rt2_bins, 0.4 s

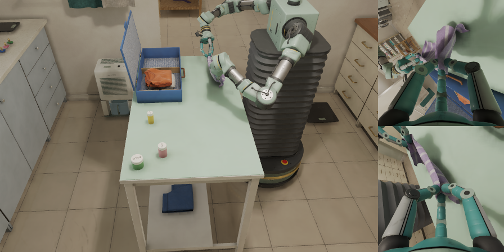R 448 -113 936, -7 77 -64, 24 -61 -76, 5, tips 0 -11 146, 11 3 146, -7 5 147. L 428 105 950, -1 -74 -67, -7 67 -74, 2, tips 0 15 146, 6 0 149, -6 -1 147. Base. Camera 650 1597 1855, -3 -75 -66, -100 5 -1

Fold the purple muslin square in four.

0 148 128 113 127 142 117 255 128 128 128 128 128 128 128 128 128 150 129 113 130 151 149 250 128 128 128 128 128 128 128 128 128 128 128 128
